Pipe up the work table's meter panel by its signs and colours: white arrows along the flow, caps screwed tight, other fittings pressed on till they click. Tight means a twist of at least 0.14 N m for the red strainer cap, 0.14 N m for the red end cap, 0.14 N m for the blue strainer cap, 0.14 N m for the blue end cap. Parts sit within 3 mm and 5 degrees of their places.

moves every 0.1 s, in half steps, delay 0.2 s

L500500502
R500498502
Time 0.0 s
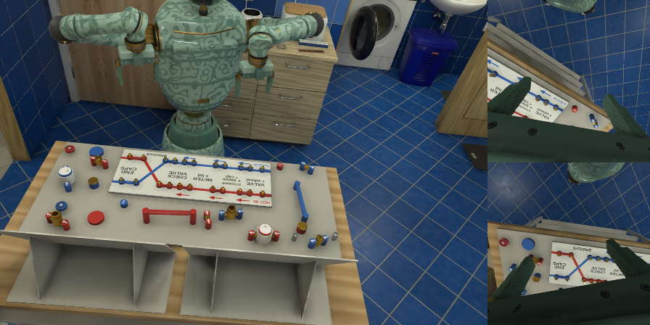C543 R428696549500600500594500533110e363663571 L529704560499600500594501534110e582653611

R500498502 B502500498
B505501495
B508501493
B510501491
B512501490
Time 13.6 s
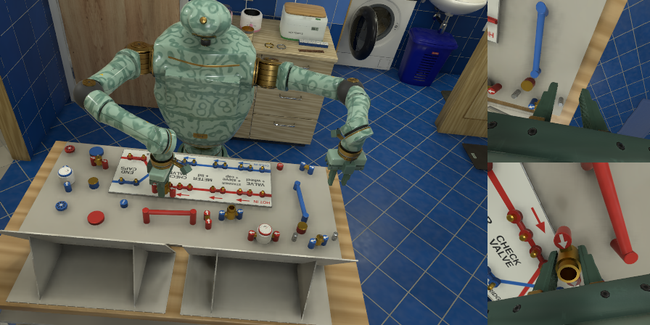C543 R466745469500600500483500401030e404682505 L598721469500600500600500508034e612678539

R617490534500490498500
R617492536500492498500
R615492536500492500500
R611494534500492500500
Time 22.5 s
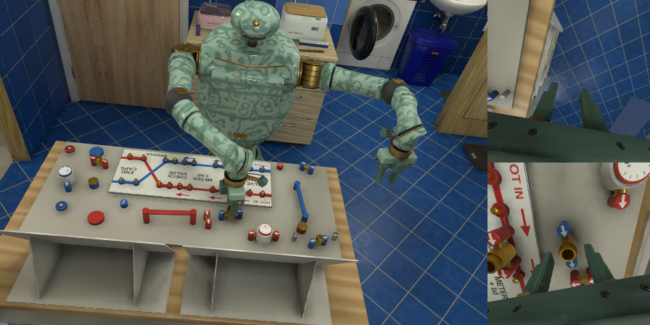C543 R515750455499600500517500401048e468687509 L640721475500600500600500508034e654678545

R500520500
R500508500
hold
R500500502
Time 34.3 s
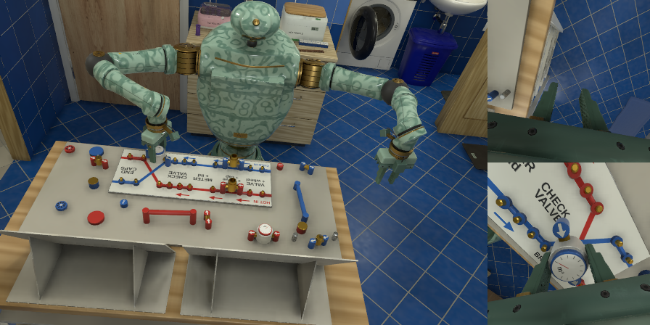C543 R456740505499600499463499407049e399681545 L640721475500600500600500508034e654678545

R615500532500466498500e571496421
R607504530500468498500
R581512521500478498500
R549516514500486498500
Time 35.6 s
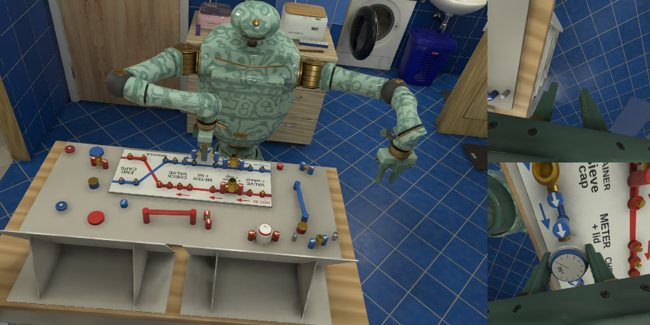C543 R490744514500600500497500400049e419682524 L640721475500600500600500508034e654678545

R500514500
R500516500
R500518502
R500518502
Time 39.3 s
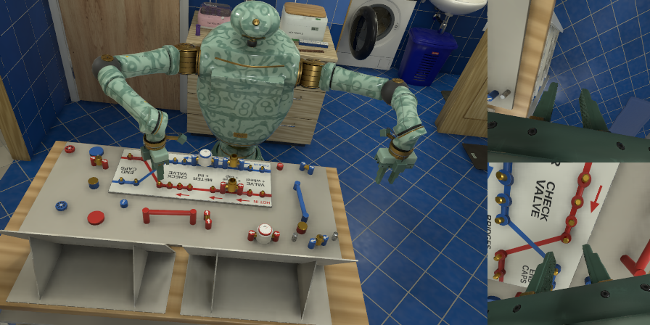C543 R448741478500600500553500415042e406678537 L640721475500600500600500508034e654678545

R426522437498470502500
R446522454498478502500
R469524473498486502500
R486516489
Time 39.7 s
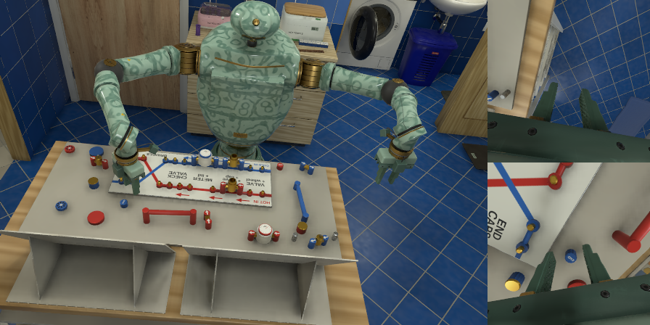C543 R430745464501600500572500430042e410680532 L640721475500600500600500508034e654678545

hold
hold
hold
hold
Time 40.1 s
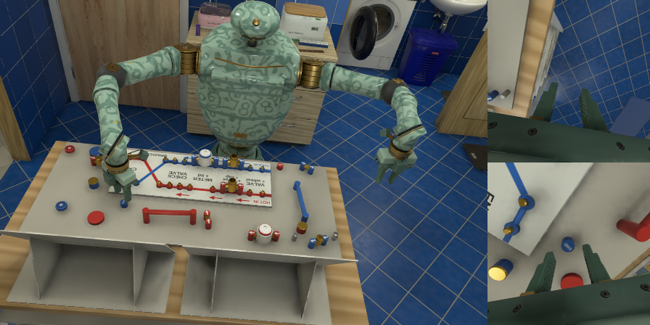C543 R427748462500600500575500433042e411681531 L640721475500600500600500508034e654678545

R498508500
R498518502
R498530502
R498536502
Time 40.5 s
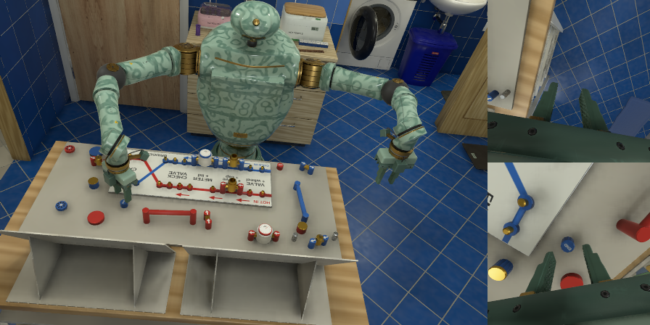C543 R427749462500600500575500433042e411682531 L640721475500600500600500508034e654678545

R500534500
R500524500
R500514502
hold
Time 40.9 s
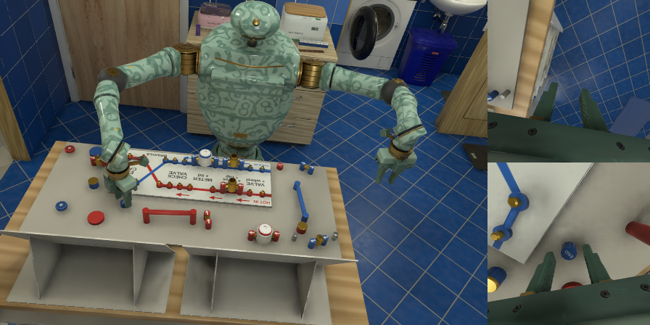C543 R427756462500600500575500433042e411686531 L640721475500600500600500508034e654678545

R500500500
R500500500500500500469
hold
hold
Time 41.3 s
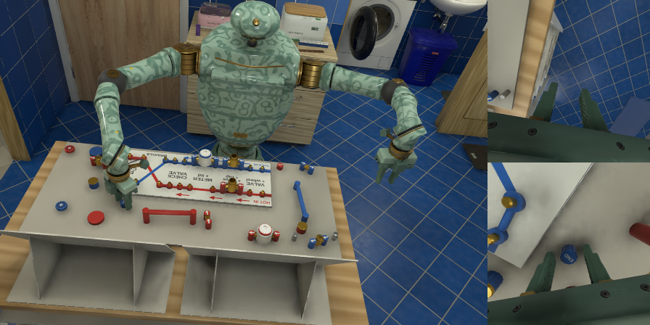C543 R427757462500600500575500433042e411686531 L640721475500600500600500508034e654678545

hold
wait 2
R498484506
R497466514500498500500
R490452540500496500500
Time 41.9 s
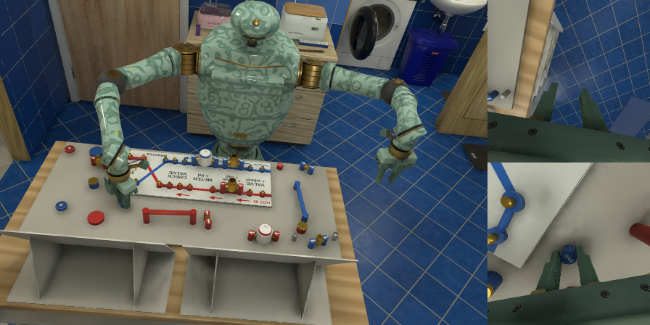C543 R427757462500600500575500433024e411686531 L640721475500600500600500508034e654678545

R481448569500494500500
R475454585502494500500
R475466587502494500500
R481486567502494500500
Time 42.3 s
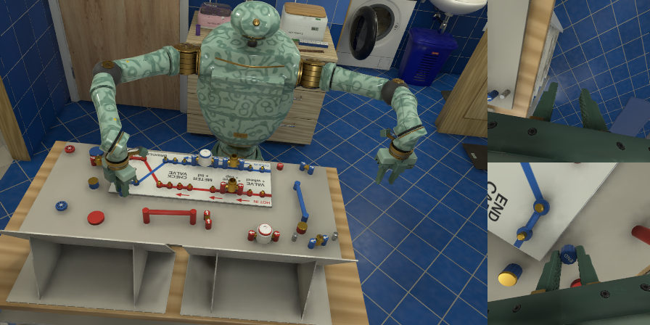C543 R424747472500600499577499436024e401680543 L640721475500600500600500508034e654678545

R488502543502496500500
R495506520
R498502508
hold
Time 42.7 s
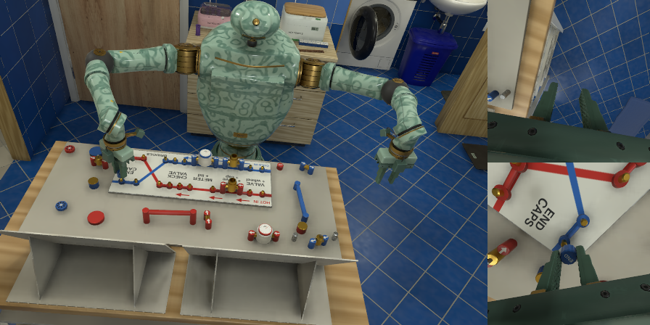C543 R421745484500600500579500439024e396681552 L640721475500600500600500508034e654678545

hold
R498506502
R498512502
R498516502
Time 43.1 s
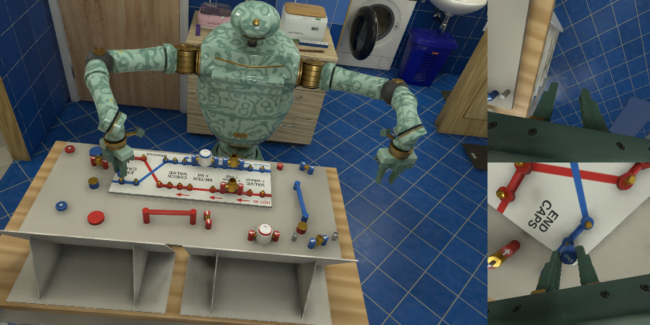C543 R421746485500600500579500439024e396681552 L640721475500600500600500508034e654678545

R498516502
R500516502
R500516500
R500512500
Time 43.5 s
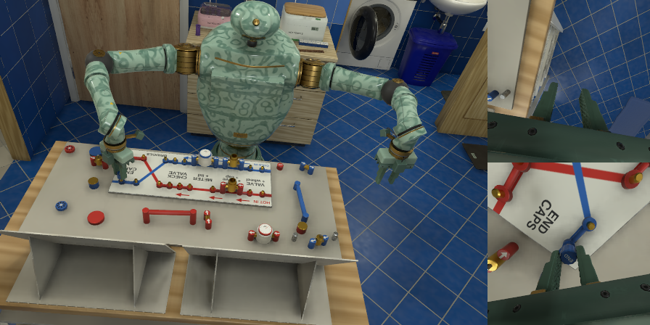C543 R420749485500600500579500439024e395682552 L640721475500600500600500508034e654678545

hold
R500500502
hold
hold
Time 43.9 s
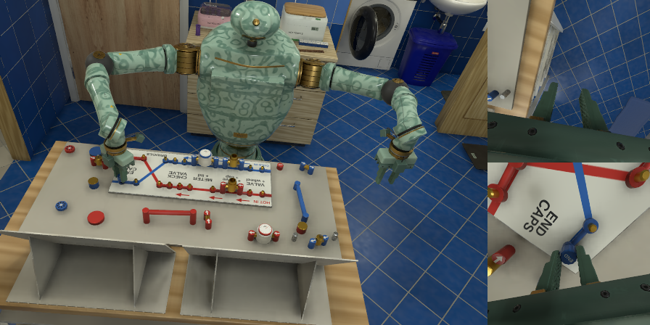C543 R420751485500600500579500439024e395683552 L640721475500600500600500508034e654678545

R500500500500516500500
R500502500500544500500
R500502502500572500500
R500502502502594500500
R500502502502608500500
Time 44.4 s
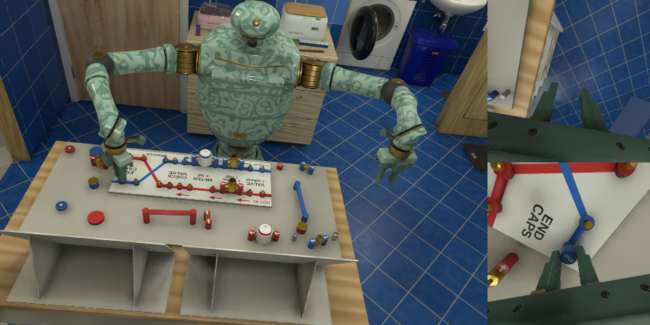C543 R420751485500600500557500418024e395684552 L640721475500600500600500508034e654678545

R500502502502612500500
R500502500502610500500
R500502500502610500500
R500502500502610500500
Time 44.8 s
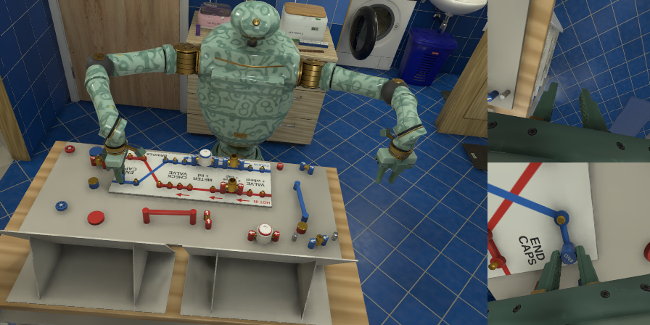C543 R420752485500600500480500402024e395686552 L640721475500600500600500508034e654678545

R500502500502612500500
R500502500502612500500
R500502500500610500500
R500502500500610500500
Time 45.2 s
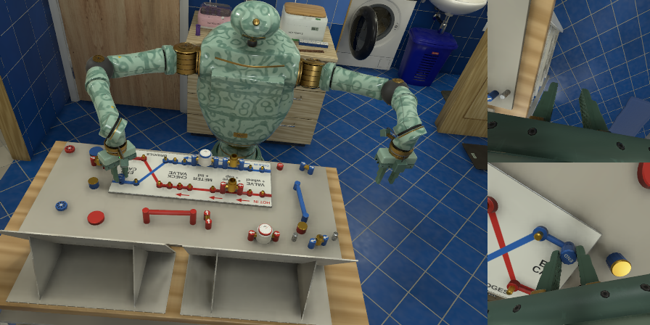C543 R420752485500600500414500449024e395688552 L640721475500600500600500508034e654678545

R500502500500610498500
R500502500500610498500
R500502500502610500500
R500502500502612498500
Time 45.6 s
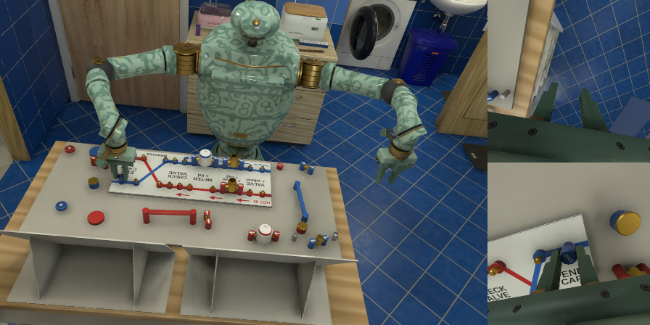C543 R420752485499600500404500529024e395690552 L640721475500600500600500508034e654678545

R500502500500612498500
R498502500500610500500
R498502500500610500500
R498502500500610500500
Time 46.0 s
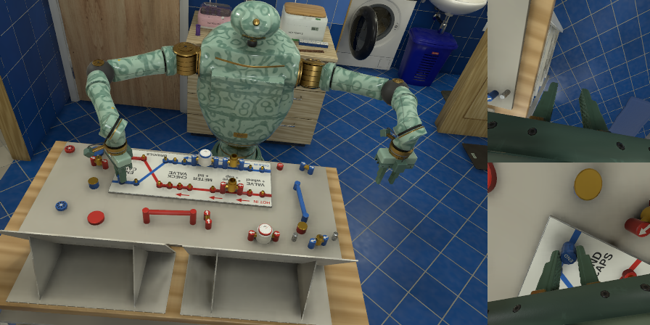C543 R421752485500600500457500590024e395692553 L640721475500600500600500508034e654678545

R498502500500610500500
R498502500500610500500
R498502500502610500500
R498502500502612500500
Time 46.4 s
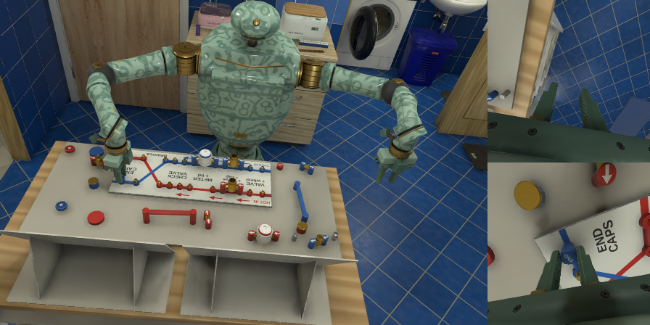C543 R421752485500600500537500593024e395695553 L640721475500600500600500508034e654678545

R498502500500612500500
R498502500500600498500
R498502500500582498500
R498502500502556500500
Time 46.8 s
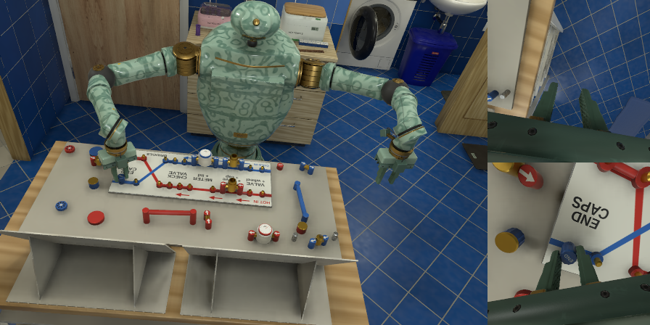C543 R420752485500600500593501538024e395697553 L640721475500600500600500508034e654678545

hold
R498502502500506498500
hold
hold
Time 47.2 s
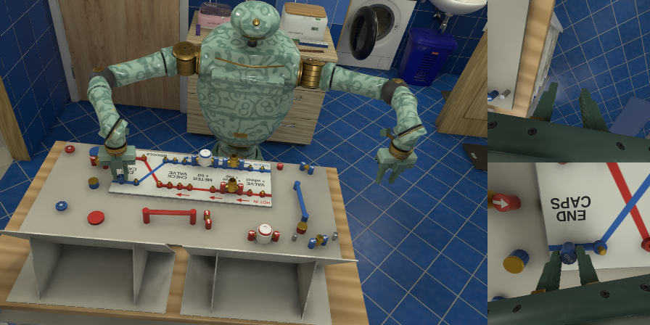C543 R420752485500600500599500513024e395698553 L640721475500600500600500508034e654678545

R500500500500500500500
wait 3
R498500500500502500511
R498502500500496498500
R500502500500456498500
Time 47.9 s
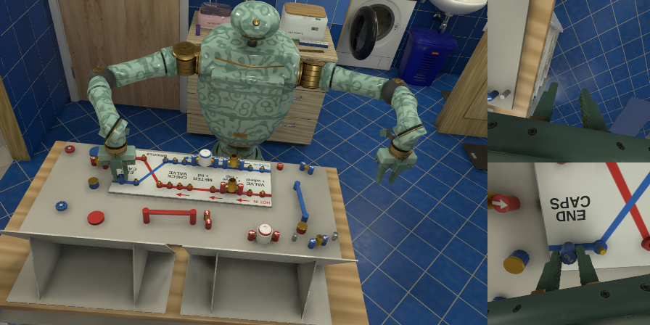C543 R420752485500600500599501512024e395698553 L640721475500600500600500508034e654678545

R500500502500414500500
R500498502500394502500
R500498502498390500500
R500498500498388500500
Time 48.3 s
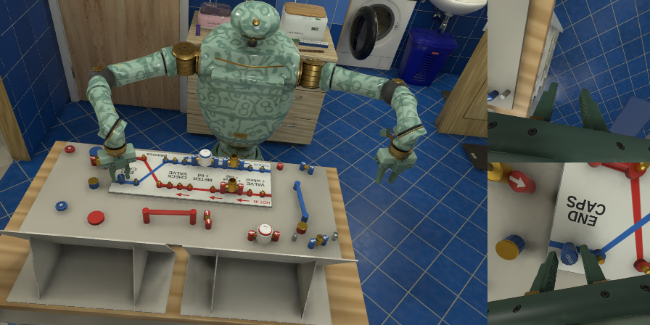C543 R420752485500600500579500561035e395697553 L640721475500600500600500508034e654678545

R500498500498388500500
R502500502500390500500
R500500502500390500500
R500498500498388500500
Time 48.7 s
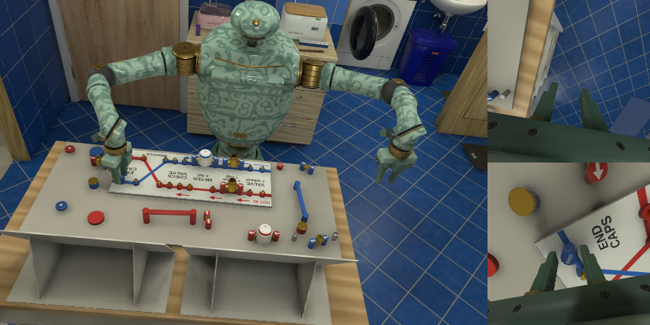C543 R420752485500600500508500600035e395695553 L640721475500600500600500508034e654678545

R500498500498388500500
R500498502500390500500
R500498500498390500500
R500500500498388500500e500484498
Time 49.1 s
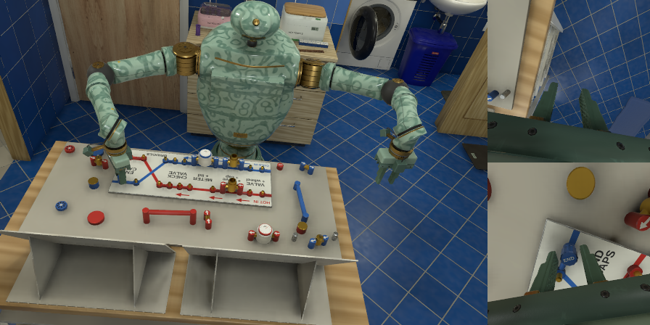C543 R420752485500600500432500573035e395693552 L640721475500600500600500508034e654678545

R500498502498388500500
R500498502500390500500
R500500502500390500500
R500498500498388500500
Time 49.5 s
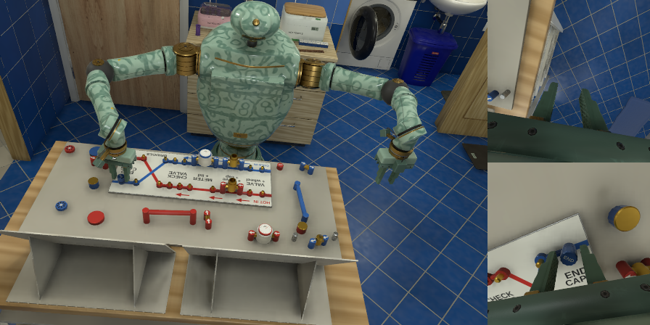C543 R420752485500600500400500499035e395691552 L640721475500600500600500508034e654678545

R500498500498388500500
R500498502500390500500
R500498500500390500500
R500500500498390500500
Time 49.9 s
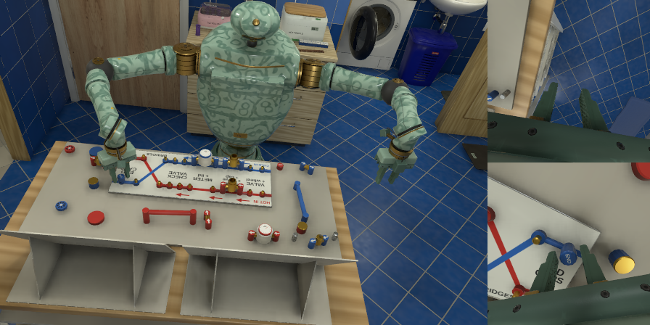C543 R420752485500600500434500425035e395689552 L640721475500600500600500508034e654678545

R500500502498390500500
R500498502500388500500
R500498500500388500500
R500498500500390500500
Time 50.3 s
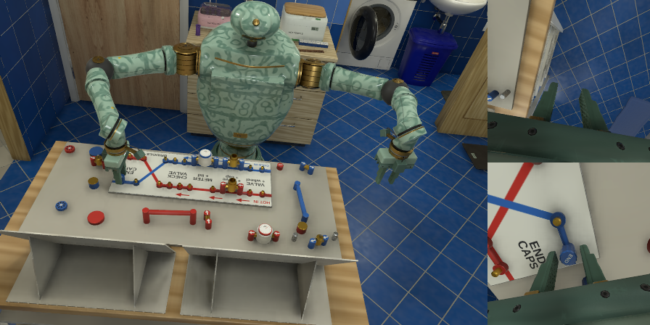C543 R420752485500600500511500401035e395688552 L640721475500600500600500508034e654678545

R500500502500396500500e502484498
R500498502500428500500
R500498500500464500477
hold
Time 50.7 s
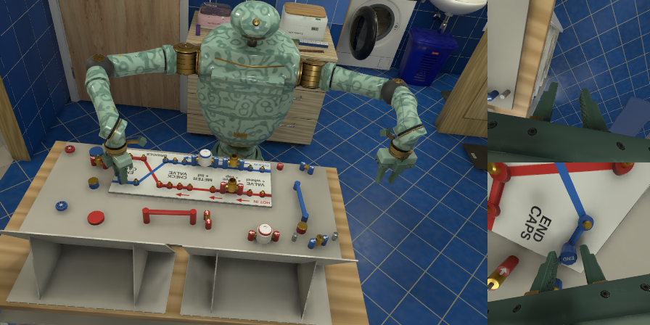C543 R420752485500600500574500432035e395685552 L640721475500600500600500508034e654678545

R500500502500506500500
R500500500500534500500
R500500500500562500500
R500500500500586500500
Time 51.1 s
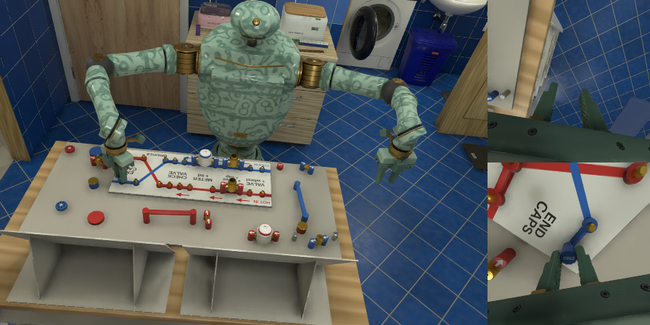C543 R420752485500600500570500428024e395685552 L640721475500600500600500508034e654678545

R500500500500602500500
R500500500500608500500
R500500500500610500500
R500500500500610500500
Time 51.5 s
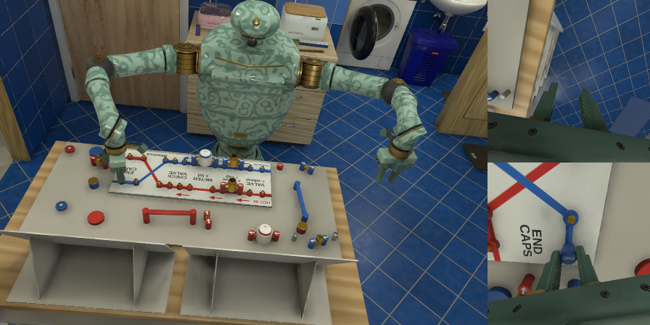C543 R420752485500600500505500400024e395687552 L640721475500600500600500508034e654678545

R500500500500610500500
R500500500500610500500
R500500500500610500500
R500500498500608500500
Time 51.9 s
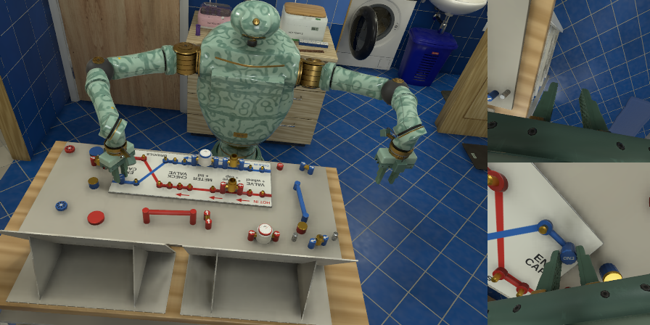C543 R420752485500600500430500429024e395689552 L640721475500600500600500508034e654678545

R500500498500610500500
R500500498500610500500
R500500498500610500500e500502500
R500500498502610500500
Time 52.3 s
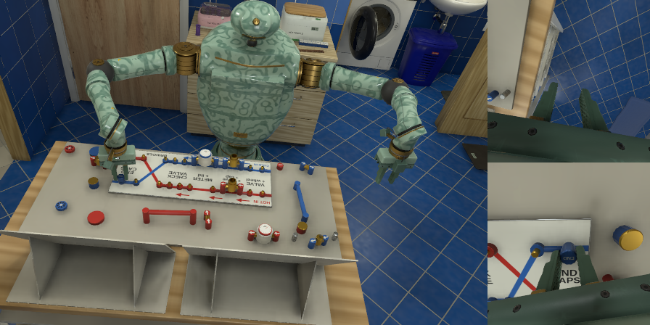C543 R420752485500600500400500503024e395692553 L640721475500600500600500508034e654678545

R500500498502610500500
R500500498500610500500
R498500498500610500500
R498500500500610500500
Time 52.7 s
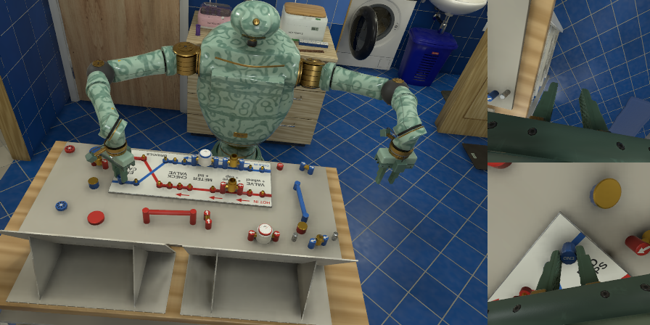C543 R420752485500600500434500575024e395693553 L640721475500600500600500508034e654678545

R498500500500610500500
R498500498502610500500
R498500500502610500500
R498500500502610500500
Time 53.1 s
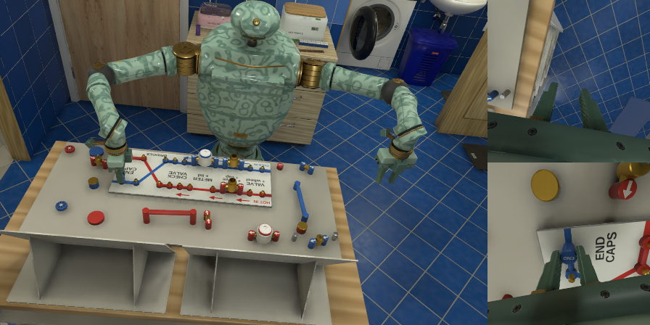C543 R421752485500600500511500599024e395695553 L640721475500600500600500508034e654678545

R498500500502610500500e500502500
R498500500502610500500
R498500500502606500500
R498500500502592498500
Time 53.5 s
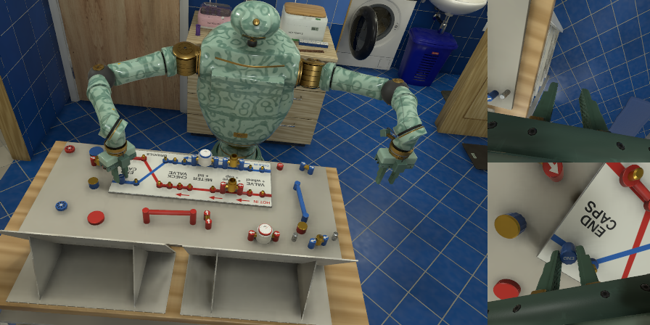C543 R420752485500600500580501560024e395697553 L640721475500600500600500508034e654678545

R498500500500570498500
R500500500500540500500
hold
hold
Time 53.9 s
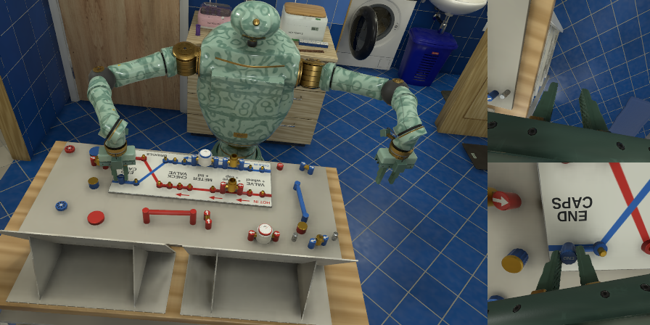C543 R420752485500600500599501511024e395698553 L640721475500600500600500508034e654678545

hold
R498498500500502500511
R498498500500500500500
R500498500500476500500
R500498500500444500500
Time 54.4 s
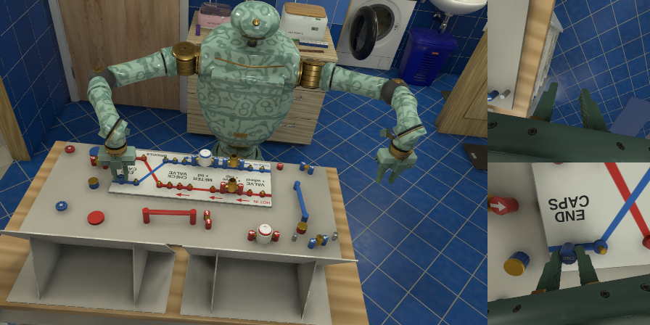C543 R420752485500600500599500510024e395698553 L640721475500600500600500508034e654678545

R500498500500416500500
R498498500498400500500
R500500502498392500500
R500500502500390500500
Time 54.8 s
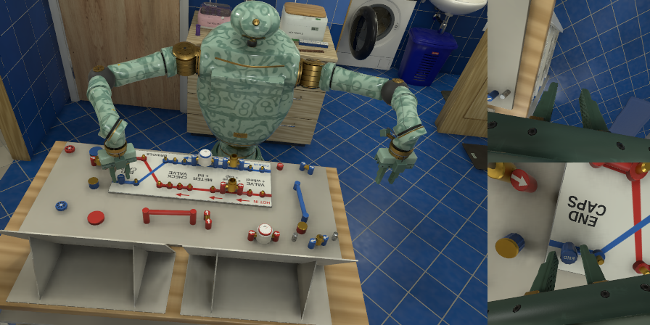C543 R420752485500600500579500562035e395697553 L640721475500600500600500508034e654678545

R500498500500392500500
R500500500500392500500
R500500502498392500500
R500498502498392500500
